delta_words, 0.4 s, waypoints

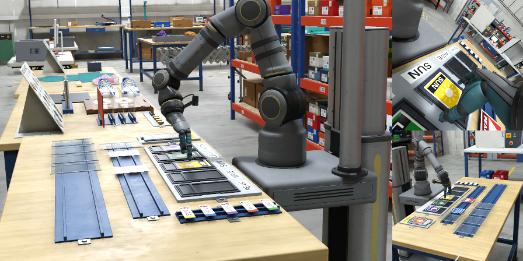R -36 389 1582, 10 100 2, 22 -1 -98, 50, tips 12 -3 104, 13 82 105, 5 37 62. Base. Camera 423, 0 20 98, 100 2 0

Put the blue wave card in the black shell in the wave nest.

R left 123 up 8 away 88 tipnear 2 tipleft 8 open 1t500499500m500500500 B500500500
